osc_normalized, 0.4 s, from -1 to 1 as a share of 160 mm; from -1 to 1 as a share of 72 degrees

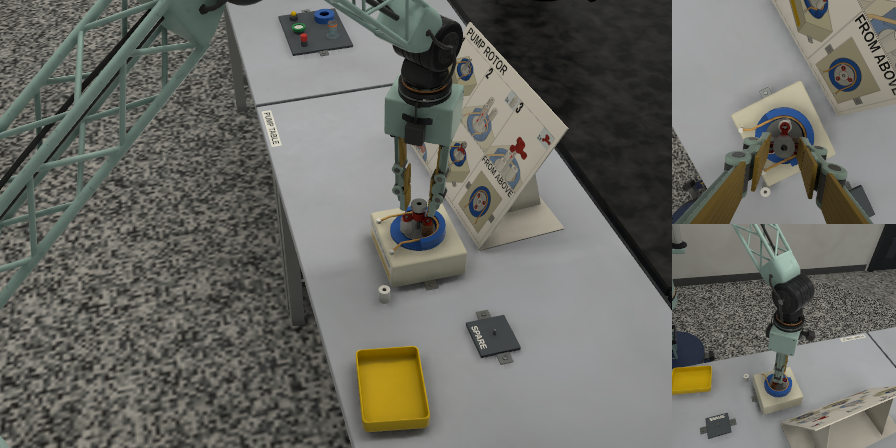R 817 505 145, 0 0 -100, 83 -56 0, 41. Camera 437 -581 1140, 14 72 -68, 97 -22 -3

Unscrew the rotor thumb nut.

[-0.001, 0.000, 0.003, 0.000, 0.000, -0.087, 0.53]
